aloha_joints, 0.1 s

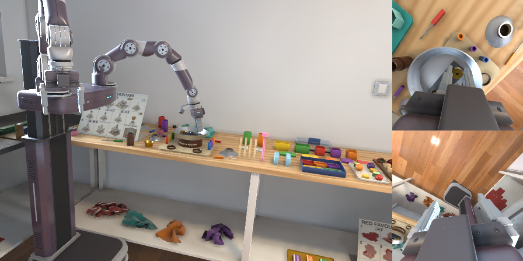R joints 46 3 20 115 0 42 0, 277 -408 1136, 0 0 -100, -71 -70 0, 94. L joints 25 55 22 72 -7 17 11, 531 411 914, 21 14 -97, 50 -87 -1, 26. Torso joints 825. Base. Camera 922 -1208 1337, -24 94 -25, 96 26 6
[0.428, 0.954, 0.384, 1.252, -0.115, 0.299, 0.199, 0.28, 0.798, 0.052, 0.351, 2.012, 0.006, 0.729, -0.006, 1.00, 0.825, 0.000, 0.000, 0.000]

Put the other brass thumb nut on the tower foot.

[0.426, 0.959, 0.392, 1.253, -0.119, 0.278, 0.207, 0.21, 0.798, 0.052, 0.351, 2.012, 0.006, 0.729, -0.006, 1.00, 0.825, 0.000, 0.000, 0.000]
